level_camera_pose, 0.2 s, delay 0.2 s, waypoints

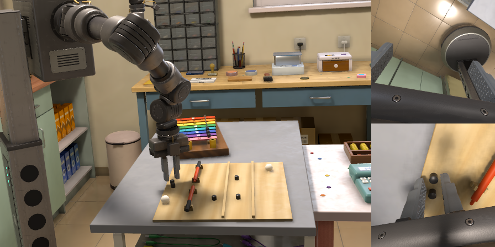R -80 578 1492, 0 100 -1, 92 0 40, 23. L -217 258 2341, 0 100 0, 13 0 -99, 110. Base. Camera 1413, -2 27 96, 100 7 0
R480645623500600499592500540023 L446564835500600500513500401110 B500500500

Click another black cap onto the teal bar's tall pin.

R480647623501600499592499540023
